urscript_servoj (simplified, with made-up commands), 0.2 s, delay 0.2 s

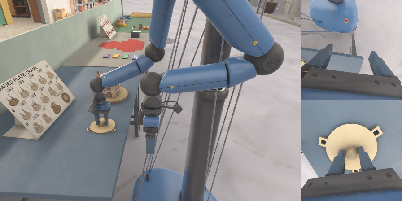R joints -20 1 70 0 -71 109, 393 -99 26, 0 1 -100, 100 2 0, 37. L joints 0 -54 134 0 -80 0, 115 216 190, 0 0 -100, 0 100 0, 94. Torso joints 844. Base. Camera 90 778 681, 4 -86 -50, -100 -6 1
right: servoj([-0.3524, 0.0226, 1.2199, 0.0060, -1.2409, 1.8966])
right: rq_move(156)
left: servoj([0.0076, -0.9435, 2.3385, 0.0005, -1.3952, -0.0074])
left: rq_move(0)
set_torso([0.844])
set_base([0.000, 0.000, 0.0000])

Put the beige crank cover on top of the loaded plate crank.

right: servoj([-0.3525, 0.0164, 1.2420, 0.0061, -1.2572, 1.8966])
right: rq_move(209)
left: servoj([0.0064, -0.9439, 2.3385, 0.0004, -1.3946, -0.0061])
set_base([0.000, 0.000, -0.0002])
